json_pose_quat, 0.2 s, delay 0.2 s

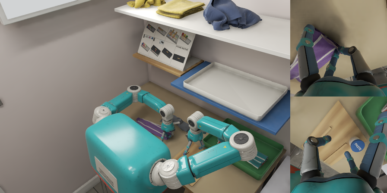R 382 -146 112, 10 7 -99, 5 -100 -6, 52, tips 0 -33 123, 96 0 108, 0 32 123, -94 0 110. L 378 66 27, 0 0 -100, 20 -98 0, 0, tips 0 6 122, 75 0 122, 0 -3 127, -75 0 121. Base. Camera -380 -707 1153, 50 63 -59, 74 -66 -8
{"right": {"position": [0.382, -0.146, 0.112], "rotation": [0.032, -0.998, -0.025, -0.050], "gripper": 0.052, "thumb": [0.000, -0.033, 0.123], "index": [0.096, 0.000, 0.108], "middle": [0.000, 0.032, 0.123], "ring": [-0.094, 0.000, 0.110]}, "left": {"position": [0.378, 0.066, 0.027], "rotation": [0.000, 0.995, 0.099, -0.001], "gripper": 0.000, "thumb": [0.000, 0.006, 0.122], "index": [0.075, 0.000, 0.122], "middle": [0.000, -0.003, 0.127], "ring": [-0.075, 0.000, 0.121]}, "base": [0.000, 0.000, 0.000]}

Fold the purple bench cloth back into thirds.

{"right": {"position": [0.381, -0.146, 0.112], "thumb": [0.000, -0.032, 0.123], "index": [0.097, 0.000, 0.108], "middle": [0.000, 0.033, 0.123], "ring": [-0.097, 0.000, 0.107]}, "left": {"position": [0.385, 0.039, 0.025], "rotation": [0.001, 0.995, 0.099, -0.001], "thumb": [0.000, -0.010, 0.112], "middle": [0.000, 0.027, 0.105], "ring": [-0.075, 0.000, 0.122]}}
